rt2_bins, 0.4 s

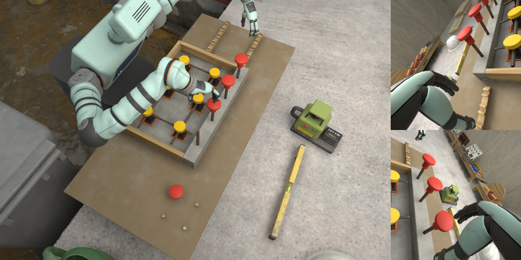R 609 -109 429, 0 0 -100, 78 62 0, 68, tips 13 -1 105, 18 80 106, 4 79 107. L 587 347 363, 0 0 -100, -82 57 0, 54, tips 13 -6 104, 17 -73 105, 4 -73 105. Base. Camera 843 -592 1217, -22 41 -88, 88 48 0

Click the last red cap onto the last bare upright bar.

0 131 67 124 129 127 85 40 128 128 128 128 128 128 128 128 128 128 128 128 128 128 128 83 128 128 128 128 128 128 128 128 128 128 128 128
